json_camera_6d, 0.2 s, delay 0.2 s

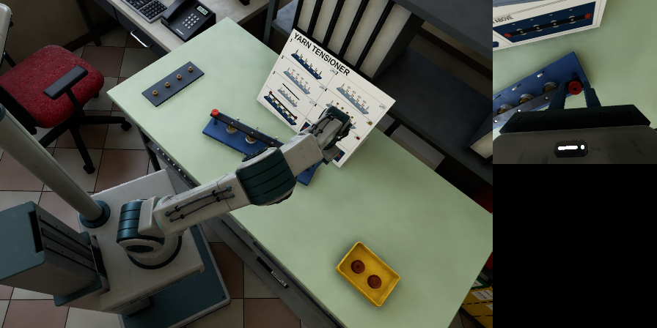R 223 -14 1091, -8 45 89, 64 71 -31, 33. Base. Camera 1040, 7 -45 -89
{"arm": {"position": [0.223, -0.014, 1.091], "rotation": [0.767, -0.542, 0.342, 0.637, 0.708, -0.306], "gripper": 0.033}, "base": [0.000, 0.000, 0.000]}

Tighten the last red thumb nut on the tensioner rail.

{"arm": {"position": [0.224, -0.014, 1.091], "rotation": [0.767, -0.545, 0.338, 0.636, 0.711, -0.299], "gripper": 0.018}, "base": [0.000, 0.000, 0.000]}
